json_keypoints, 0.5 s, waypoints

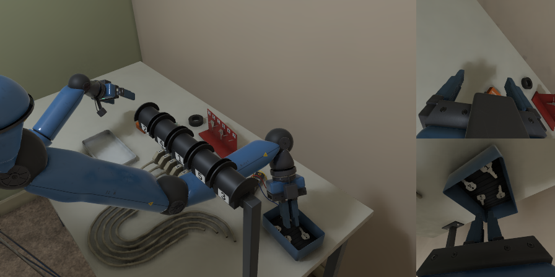R 467 -643 78, -40 -35 -85, 65 -76 0, 14. L 741 146 120, 74 -8 -67, 19 -93 31, 94. Camera -180 -774 887, 68 39 -62, 46 -88 -5
{"right": {"points": [514.4, -601.3, 179.6, 455.6, -630.4, 77.8, 477.8, -656.0, 77.9]}, "left": {"points": [652.6, 155.1, 200.6, 751.6, 92.7, 137.8, 730.6, 199.0, 102.5]}}

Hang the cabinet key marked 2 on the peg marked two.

{"right": {"points": [507.4, -614.4, 122.9, 448.5, -643.5, 21.0, 470.7, -669.0, 21.1]}, "left": {"points": [652.6, 155.2, 200.6, 751.7, 92.8, 137.8, 730.6, 199.1, 102.4]}}
